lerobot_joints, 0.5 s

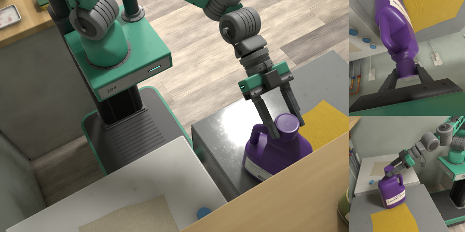R joints -37 -3 43 74 34 12 16, 675 236 270, 85 -4 -53, 5 100 1, 57. Torso joints 530. Camera 932 -141 1007, -49 20 -85, 49 87 -8
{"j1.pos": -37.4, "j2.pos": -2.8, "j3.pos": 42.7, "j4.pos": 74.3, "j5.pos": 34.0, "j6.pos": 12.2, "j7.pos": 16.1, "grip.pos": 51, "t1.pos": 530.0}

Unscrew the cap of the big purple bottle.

{"j1.pos": -44.2, "j2.pos": 13.6, "j3.pos": 37.0, "j4.pos": 60.5, "j5.pos": 55.1, "j6.pos": 22.0, "j7.pos": 20.7, "grip.pos": 40, "t1.pos": 530.5}
